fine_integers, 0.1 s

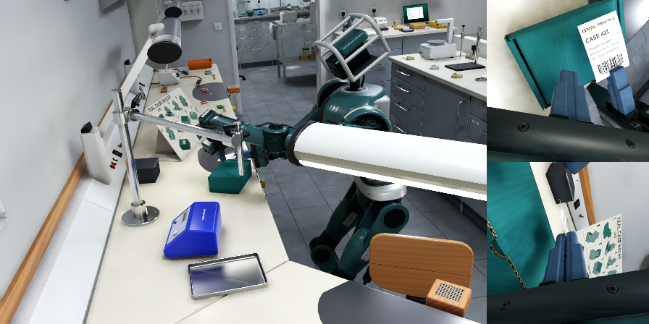R 493 -85 996, 93 -33 -15, 14 -4 99, 0. L 555 -23 1017, -15 -39 -91, -73 -57 36, 0. Base. Camera 468 1697 1715, 0 -92 -39, -100 3 -8
49304,-8497,99638,14701,10470,8987,29,55452,-2335,101671,24641,-11368,438,0,0,0,0

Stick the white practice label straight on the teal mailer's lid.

49172,-8317,98339,14702,10473,8992,0,55326,-4588,100670,24641,-11369,435,20,-1,-7,2
